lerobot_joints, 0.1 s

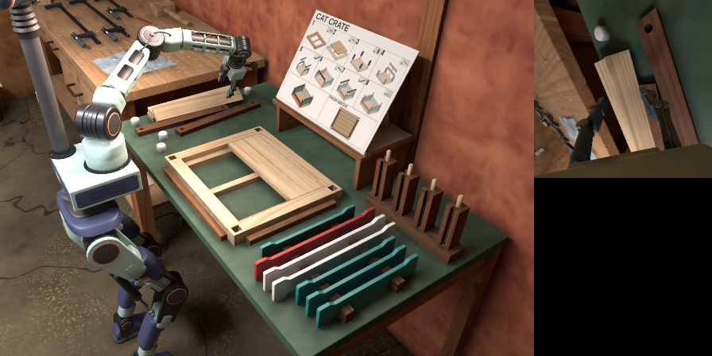R joints 137 -66 119 67 91 85 -16, 644 318 109, 2 59 -81, -6 -80 -59, 72. Torso joints 364. Base. Camera -249 -1382 1001, 44 68 -58, 84 -54 0
{"j1.pos": 137.3, "j2.pos": -65.6, "j3.pos": 119.3, "j4.pos": 67.0, "j5.pos": 90.8, "j6.pos": 84.8, "j7.pos": -15.6, "grip.pos": 52, "t1.pos": 363.5, "forward.pos": 0.0, "left.pos": 0.0, "turn_left.pos": 0.0}

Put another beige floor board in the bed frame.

{"j1.pos": 143.3, "j2.pos": -69.9, "j3.pos": 123.9, "j4.pos": 60.9, "j5.pos": 96.0, "j6.pos": 85.1, "j7.pos": -18.9, "grip.pos": 52, "t1.pos": 363.6, "forward.pos": -0.2, "left.pos": 0.2, "turn_left.pos": 0.0}
